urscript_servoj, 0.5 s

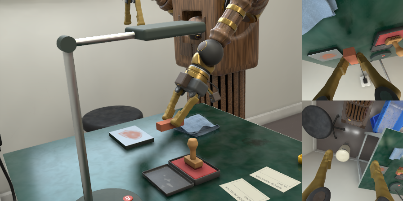R joints 120 6 84 81 119 92 -106, 430 34 1062, 0 0 -100, 0 100 0, 100. L joints 133 48 1 93 40 4 -85, 563 493 839, 65 3 -76, -4 100 0, 23. Torso joints 324. Camera 1015 1223 1169, -45 -84 -31, -87 49 -7
servoj([2.0992, 0.1069, 1.4603, 1.4171, 2.0818, 1.6046, -1.8521]) # right
rq_move(0) # right
servoj([2.3137, 0.8347, 0.0095, 1.6183, 0.6911, 0.0695, -1.4915]) # left
rq_move(195) # left
set_torso([0.324])

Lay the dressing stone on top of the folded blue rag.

servoj([2.0993, 0.1076, 1.4600, 1.4186, 2.0805, 1.6031, -1.8515]) # right
servoj([2.7625, 1.1253, -0.2744, 2.1050, 0.4604, 0.4145, -1.5182]) # left
rq_move(255) # left
